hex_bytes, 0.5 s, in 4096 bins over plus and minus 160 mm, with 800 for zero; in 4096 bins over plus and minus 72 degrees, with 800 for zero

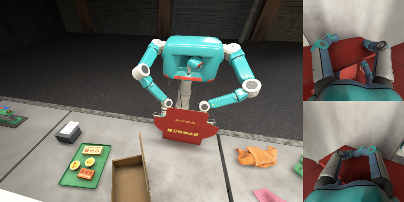R 81 808 659, -11 84 -53, 82 38 43, 10, tips 0 -3 121, 8 0 114, 0 21 119, -19 0 121. L 326 789 600, -13 88 -46, 56 -32 -77, 67, tips 0 35 123, 51 0 123, 0 -45 123, -28 0 123. Base. Camera 1619, -1 62 78, 100 1 0

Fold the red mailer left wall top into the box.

800800800800800800FFF8008007F380080080080080080080080080084384282A7B57DE812B248007377C16E18007D98008F87C08FC800791800800800
